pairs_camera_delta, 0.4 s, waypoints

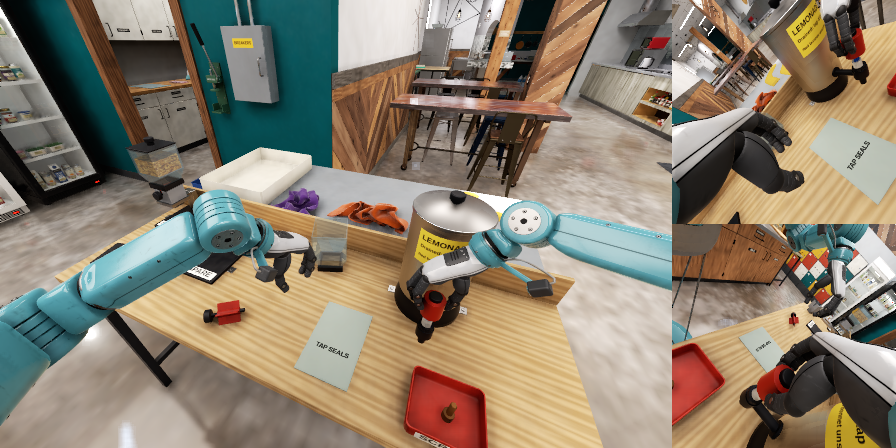R 196 158 516, -1 82 58, -98 -11 14, 36, tips 15 21 124, 24 71 125, 7 72 125. L -85 112 535, -1 81 58, -61 46 -64, 40, tips 15 -19 124, 24 -74 125, 7 -74 125. Base. Camera 1411, 0 -82 -58

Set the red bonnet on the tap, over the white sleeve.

R: position x=+0 y=+10 z=+7 rotation rx=+0.0 ry=+0.1 rz=+0.0 grip=-15 thumb thumb_x=+0 thumb_y=+19 thumb_z=-4 index index_x=-1 index_y=-10 index_z=-2 middle middle_x=+0 middle_y=-10 middle_z=-2 | L: position x=+0 y=+0 z=+0 grip=+1 thumb thumb_x=+0 thumb_y=+0 thumb_z=+0 index index_x=+0 index_y=+0 index_z=+0 middle middle_x=+0 middle_y=-1 middle_z=+0 | base forward=+0 left=+0 turn_left=+0.0
